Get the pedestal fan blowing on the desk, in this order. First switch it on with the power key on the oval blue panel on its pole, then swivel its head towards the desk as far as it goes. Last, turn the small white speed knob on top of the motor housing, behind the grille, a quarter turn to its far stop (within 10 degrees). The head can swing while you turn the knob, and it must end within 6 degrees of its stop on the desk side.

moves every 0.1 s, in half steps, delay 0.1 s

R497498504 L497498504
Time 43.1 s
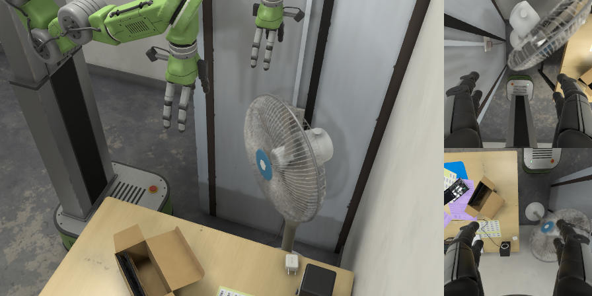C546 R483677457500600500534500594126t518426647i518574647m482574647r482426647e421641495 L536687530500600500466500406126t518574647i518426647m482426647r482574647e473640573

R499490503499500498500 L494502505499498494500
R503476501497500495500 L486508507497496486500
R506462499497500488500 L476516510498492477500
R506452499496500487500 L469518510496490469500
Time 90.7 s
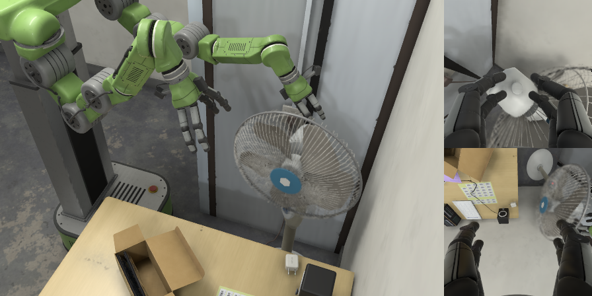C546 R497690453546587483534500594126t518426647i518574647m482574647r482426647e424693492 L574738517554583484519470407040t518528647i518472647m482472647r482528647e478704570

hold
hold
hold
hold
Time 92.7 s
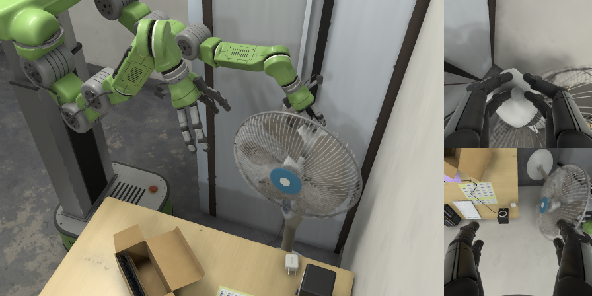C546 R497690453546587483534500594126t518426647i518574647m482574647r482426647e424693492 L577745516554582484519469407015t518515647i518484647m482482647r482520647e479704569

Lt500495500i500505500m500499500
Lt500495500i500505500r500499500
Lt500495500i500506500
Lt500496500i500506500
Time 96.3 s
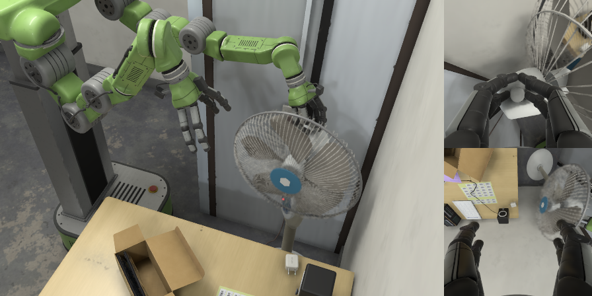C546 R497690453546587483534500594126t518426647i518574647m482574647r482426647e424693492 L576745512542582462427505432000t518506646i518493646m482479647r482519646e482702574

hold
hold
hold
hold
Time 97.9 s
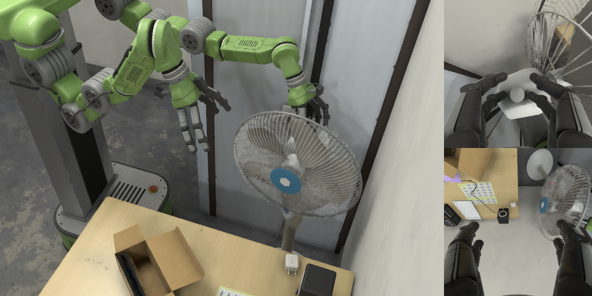C546 R497690453546587483534500594126t518426647i518574647m482574647r482426647e424693492 L576745512542582462427505432038t518527647i518473647m482472646r482526646e482702574

hold
hold
Lr500505501
hold
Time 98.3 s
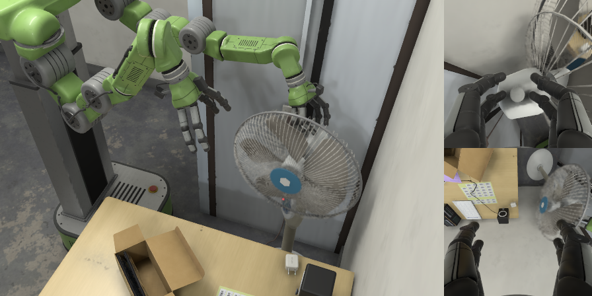C546 R497690453546587483534500594126t518426647i518574647m482574647r482426647e424693492 L576745512542582462427505432040t518528647i518472647m482472646r482528646e482702574

L497498504500498500500
L497494504496492502500
L497494504494486505500
L500494504488478508500r500499501
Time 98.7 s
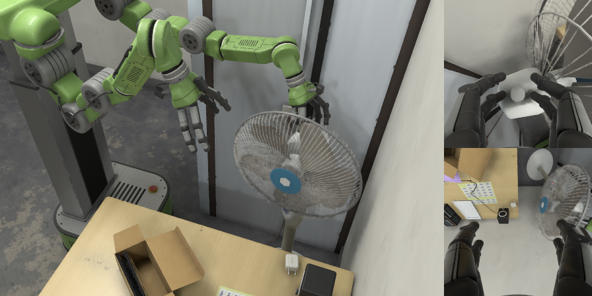C546 R497690453546587483534500594126t518426647i518574647m482574647r482426647e424693492 L576744512542582462429504430040t518528647i518472647m482472646r482531647e482702574

L501494506486472512500r500497500
L500498509484468512500r500496500
L500498509484466512500r500497499
L500500509487466511500
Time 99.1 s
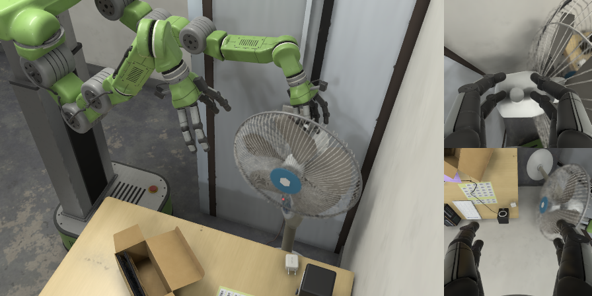C546 R497690453546587483534500594126t518426647i518574647m482574647r482426647e424693492 L577744513543582462443492418040t518528647i518472647m482472646r482530647e483702574

L499498507489466510500
L496498506491466509500
L496500506493464508500
L496498506492464506500
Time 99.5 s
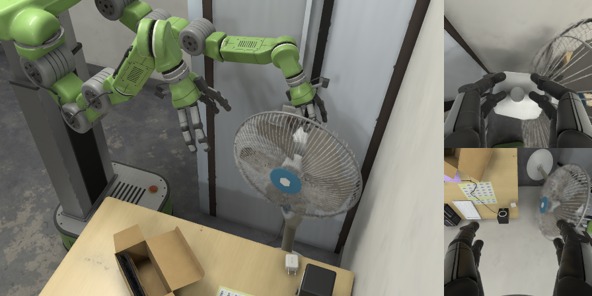C546 R497690453546587483534500594126t518426647i518574647m482574647r482426647e424693492 L577744514545583466466481408040t518528647i518472647m482472646r482528646e482703574

L496498506493464504500
L495500507493464504500
L495498507493464504500
L495500507493466504500
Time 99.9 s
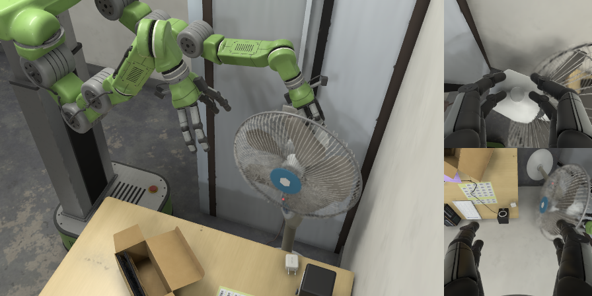C546 R497690453546587483534500594126t518426647i518574647m482574647r482426647e424693492 L578744515550583475492475403040t518528647i518472647m482472646r482528646e481704572

L495500504494468501500
L495498504494472501500
L495498504496480500500
L495498504
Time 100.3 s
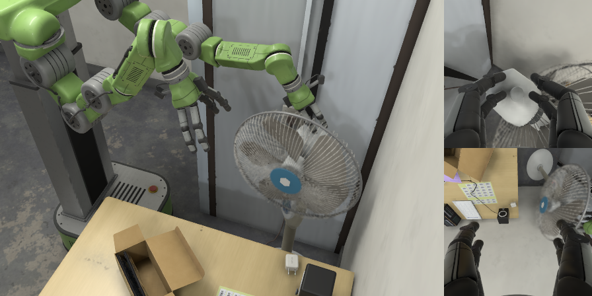C546 R497690453546587483534500594126t518426647i518574647m482574647r482426647e424693492 L577745516554583482515470406040t518528647i518472647m482472646r482528646e480704569

hold
L495498504500500500500
hold
L497498504
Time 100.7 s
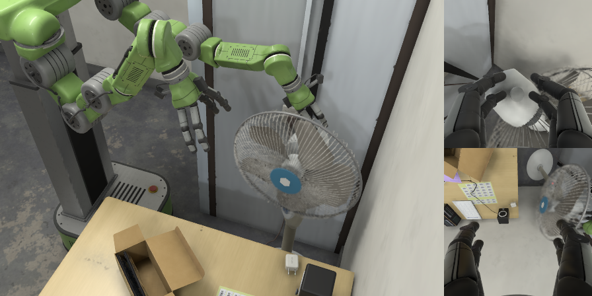C546 R497690453546587483534500594126t518426647i518574647m482574647r482426647e424693492 L577745516554582484519470407040t518528647i518472647m482472646r482528646e479704569

hold
hold
hold
hold
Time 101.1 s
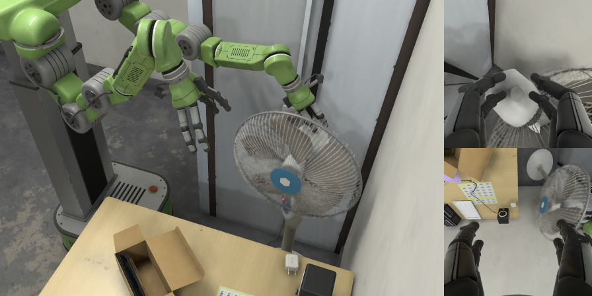C546 R497690453546587483534500594126t518426647i518574647m482574647r482426647e424693492 L577745516554582484519470407040t518528647i518472647m482472646r482528646e479704569

L494498505
hold
hold
hold
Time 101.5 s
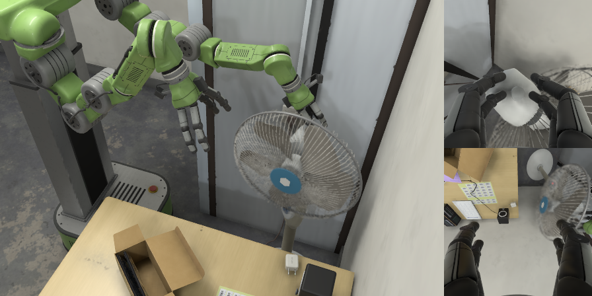C546 R497690453546587483534500594126t518426647i518574647m482574647r482426647e424693492 L577745516554583484519470407040t518528647i518472647m482472646r482528646e479705569

hold
hold
hold
hold
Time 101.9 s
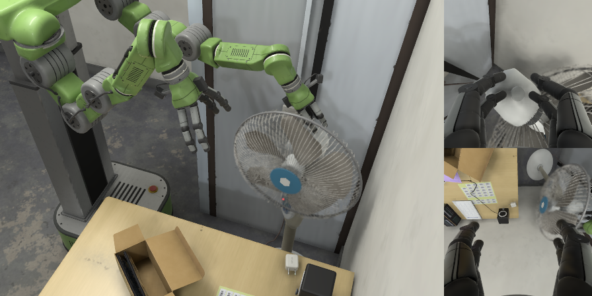C546 R497690453546587483534500594126t518426647i518574647m482574647r482426647e424693492 L577745516554583484519470407040t518528647i518472647m482472646r482528646e479705569

hold
hold
hold
hold
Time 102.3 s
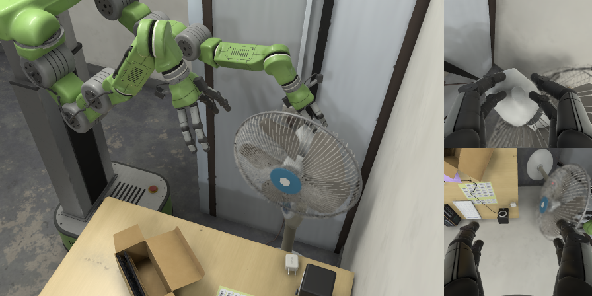C546 R497690453546587483534500594126t518426647i518574647m482574647r482426647e424693492 L577745516554583484519470407040t518528647i518472647m482472646r482528646e479705569

hold
hold
hold
hold
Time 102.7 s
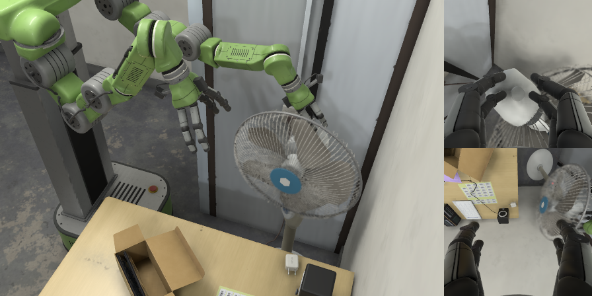C546 R497690453546587483534500594126t518426647i518574647m482574647r482426647e424693492 L577745516554583484519470407040t518528647i518472647m482472646r482528646e479705569

hold
hold
hold
hold
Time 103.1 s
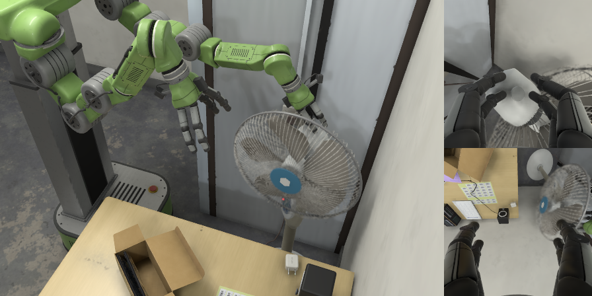C546 R497690453546587483534500594126t518426647i518574647m482574647r482426647e424693492 L577745516554583484519470407040t518528647i518472647m482472646r482528646e479705569

L497502504t500495500i500505500m500504500r500496500
L498506505t500494500r500495500
L498506505t500494500i500505500m500504500
Lt500494500i500505500m500504500r500495500
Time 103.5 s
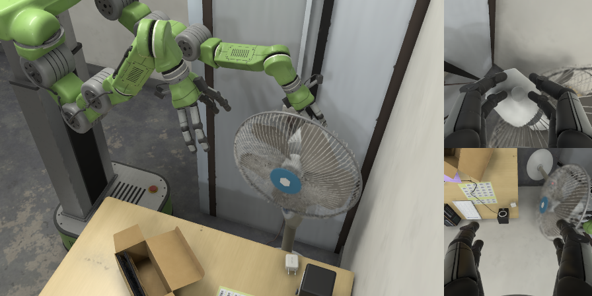C546 R497690453546587483534500594126t518426647i518574647m482574647r482426647e424693492 L577745516554582484519470407033t518524647i518475647m482474646r482525646e479705569

Lt500494500i500505500m500504500r500495500
L496502502t500494500i500505500
Lt500494500i500505500m500504501r500501500
Lt500494500i500505500m500504501r500501500
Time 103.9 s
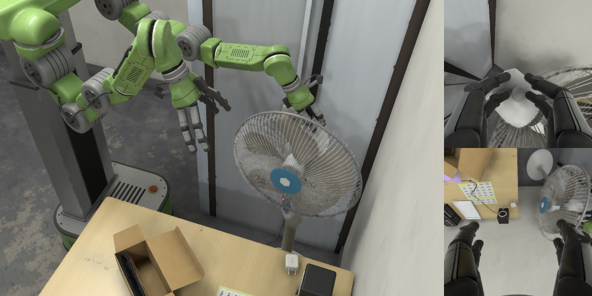C546 R497690453546587483534500594126t518426647i518574647m482574647r482426647e424693492 L577746516554582484519470407020t518517647i518480647m482478646r482521647e479705569

Lt500494500i500505500
Lt500494500i500505500m500505500
Lt500494500i500505500m500505500
Lt500495500i500505500m500505500
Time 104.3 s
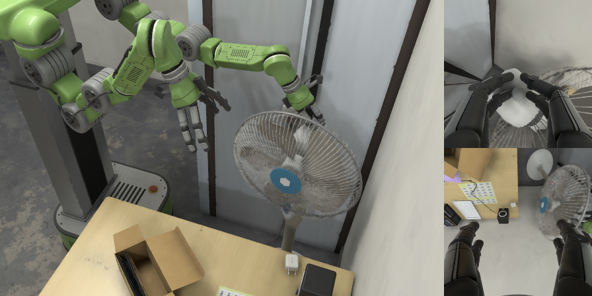C546 R497690453546587483534500594126t518426647i518574647m482574647r482426647e424693492 L577746517554583484519470407007t518509647i518486647m482482647r482523647e479705569

Li500505500m500500501
Li500506500m500499500
Li500506500m500499500
Lt500493496i500509495m500510496r500490497
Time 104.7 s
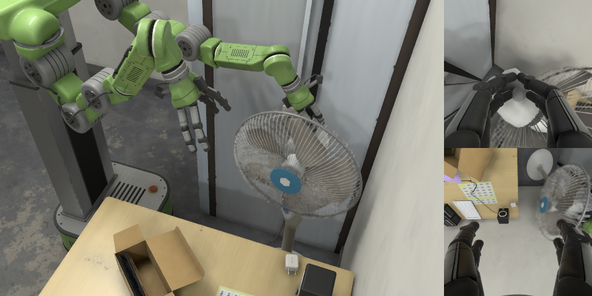C546 R497690453546587483534500594126t518426647i518574647m482574647r482426647e424693492 L577746517554583484519470407000t518505647i518491647m482484647r482523647e479705569

Lt500490495i500512493m500514495r500487496
Lt500495498i500504497m500506499r500495499
Li500504498m500505499r500496499
Lt500497499i500504498
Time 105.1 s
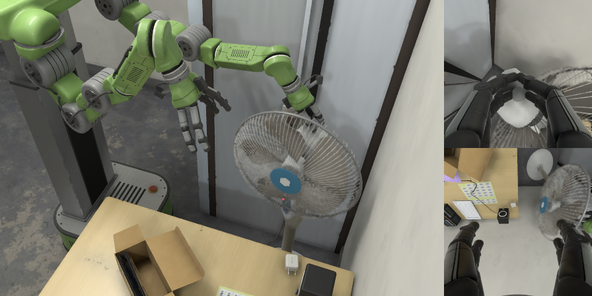C546 R497690453546587483534500594126t518426647i518574647m482574647r482426647e424693492 L577746516554583484519470407000t518504646i518492646m482486646r482521646e479705569

L498500501500506500500i500504498
L498500501503512501500t500498498
L500500500506522499500
L500498500508532498500
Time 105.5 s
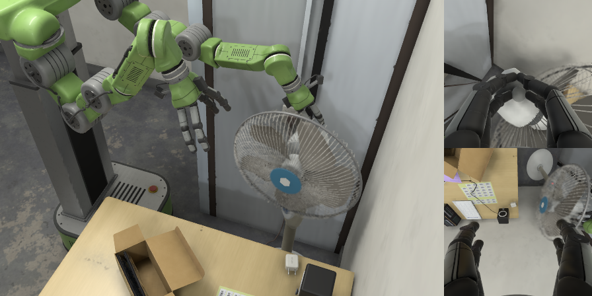C546 R497690453546587483534500594126t518426647i518574647m482574647r482426647e424693492 L577746516553583482515470406000t518504646i518491646m482486646r482521646e480705570

L500498500507536496500
L499498498506538495500
L499498498506538495500
L497498499506538495500
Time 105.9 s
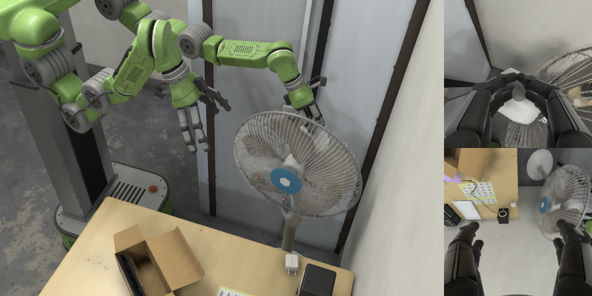C546 R497690453546587483534500594126t518426647i518574647m482574647r482426647e424693492 L577746515550583474491476403000t518504646i518492646m482485647r482521646e481705572

L497498499508536494500
L497498499507536492500
L496498497509536491500
L495498498510536488500i500503499
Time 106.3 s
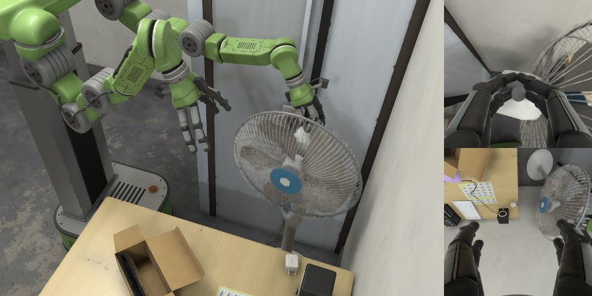C546 R497690453546587483534500594126t518426647i518574647m482574647r482426647e424693492 L577745514545583466465482408000t518504646i518492646m482484647r482521646e482704574

L495498498512534488500
L495496498512532488500
L495496498514530488500
L495496498513526489500
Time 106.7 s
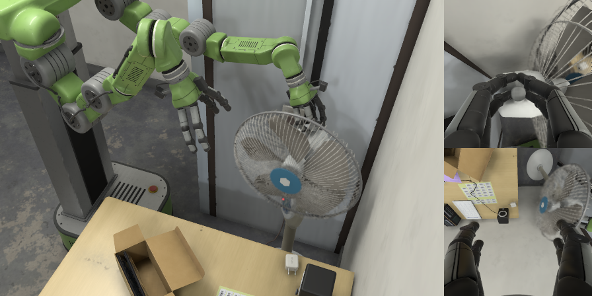C546 R497690453546587483534500594126t518426647i518574647m482574647r482426647e424693492 L577746513543582462442493419000t518504646i518492646m482484647r482521646e483704575

L495496498513524489500
L495496498511520490500
L495496498505512493500
hold
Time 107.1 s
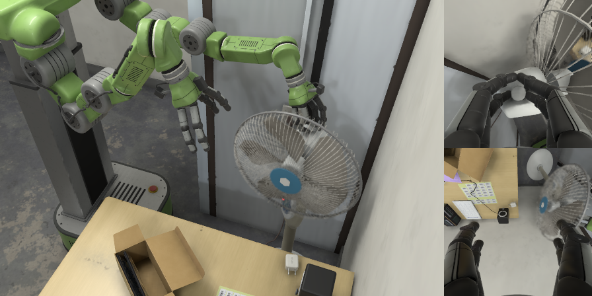C546 R497690453546587483534500594126t518426647i518574647m482574647r482426647e424693492 L576745513542582462429504430000t518504646i518491646m482482648r482521646e483703575

hold
hold
hold
hold
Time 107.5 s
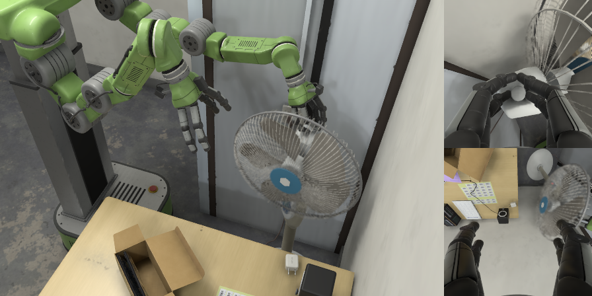C546 R497690453546587483534500594126t518426647i518574647m482574647r482426647e424693492 L576745513542582461427505431000t518504646i518491646m482482648r482520646e482704575

hold
hold
hold
hold
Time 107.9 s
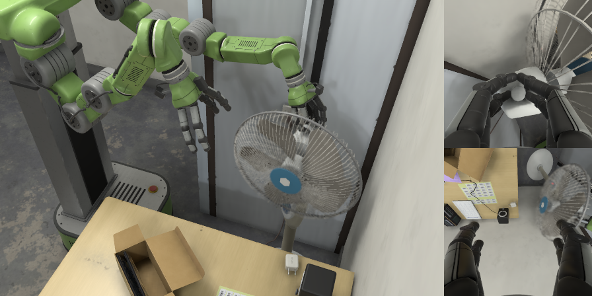C546 R497690453546587483534500594126t518426647i518574647m482574647r482426647e424693492 L576745513542582461427505431000t518504646i518491646m482482648r482520646e482704575

hold
hold
hold
hold
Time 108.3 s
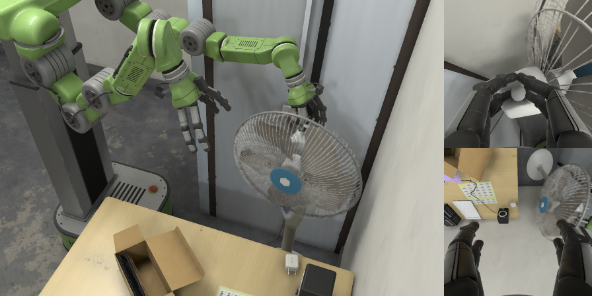C546 R497690453546587483534500594126t518426647i518574647m482574647r482426647e424693492 L576745513542582461427505431000t518504646i518491646m482482648r482520646e482704575

hold
hold
hold
Lt500498499
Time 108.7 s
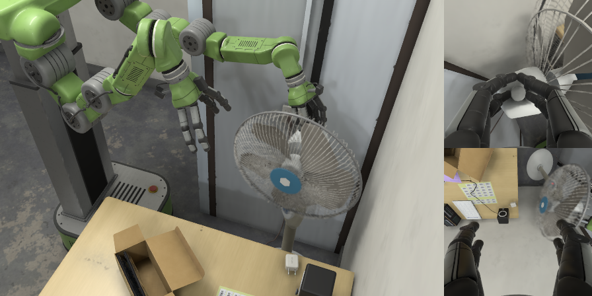C546 R497690453546587483534500594126t518426647i518574647m482574647r482426647e424693492 L576745513542582461427505431000t518504646i518491646m482482648r482520646e482704575

hold
hold
hold
hold
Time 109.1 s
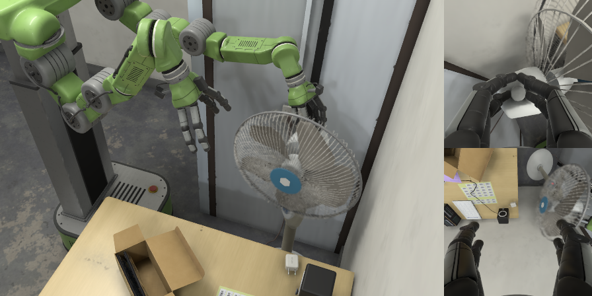C546 R497690453546587483534500594126t518426647i518574647m482574647r482426647e424693492 L576745513542582461427505431000t518505646i518492646m482482648r482520646e482704575

hold
hold
hold
hold
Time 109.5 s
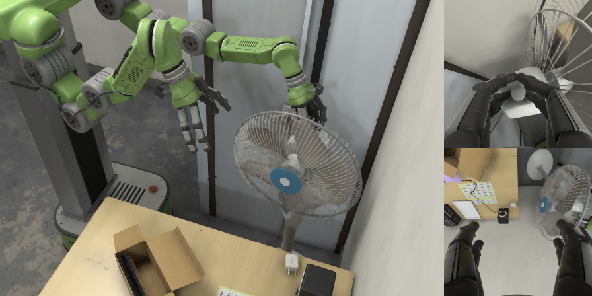C546 R497690453546587483534500594126t518426647i518574647m482574647r482426647e424693492 L576745513542582461427505431000t518505646i518492646m482482648r482520646e482704575

hold
hold
hold
hold
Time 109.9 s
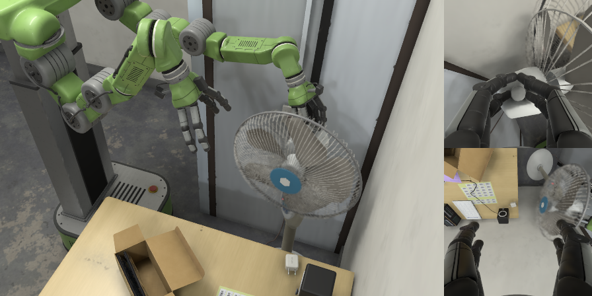C546 R497690453546587483534500594126t518426647i518574647m482574647r482426647e424693492 L576745513542582461427505431000t518505646i518492646m482482648r482520646e482704575

hold
hold
hold
hold
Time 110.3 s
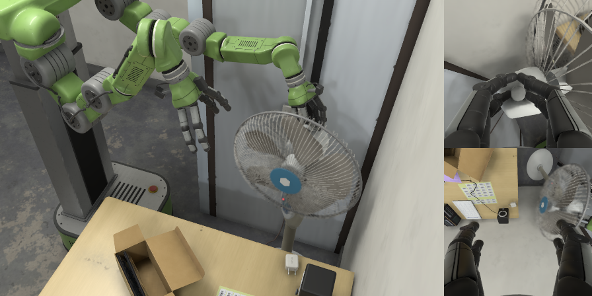C546 R497690453546587483534500594126t518426647i518574647m482574647r482426647e424693492 L576745513542582461427505431000t518505646i518492646m482482648r482520646e482704575

hold
Lt500499500i500502499m500508497r500497500
Lt500513502i500489501m500497499r500506501
Lt500530503i500470502m500480500r500520502
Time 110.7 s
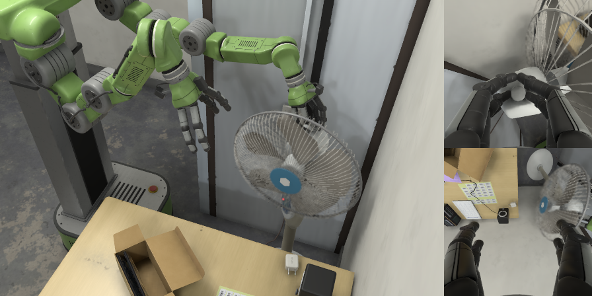C546 R497690453546587483534500594126t518426647i518574647m482574647r482426647e424693492 L576745513542582461427505431000t518505646i518492646m482482648r482520646e482704575

Lt500539501i500462501m500472499r500527501
Lt500531498i500470499m500475499r500526500
Lt500516498r500522499
Li500494499m500494499r500515498
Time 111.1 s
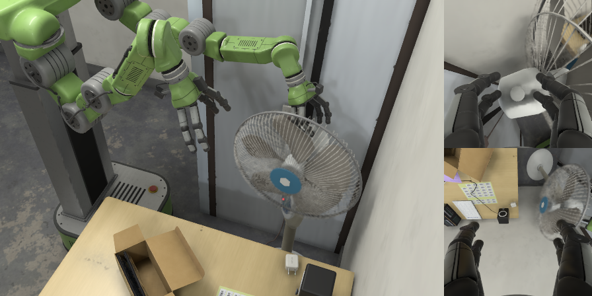C546 R497690453546587483534500594126t518426647i518574647m482574647r482426647e424693492 L576745512542582461427505432068t518543648i518458648m482458647r482541647e482704575

hold
L497496504r500499500
L495484504r500494501
L494466510r500493501
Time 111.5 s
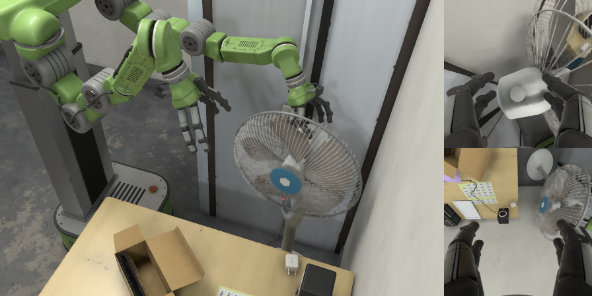C546 R497690453546587483534500594126t518426647i518574647m482574647r482426647e424693492 L576745512542582461427505431079t518548647i518452647m482452647r482555645e482704575

L490436520
L485412529500498500500
L476402538500496500500
L466408544501490502500
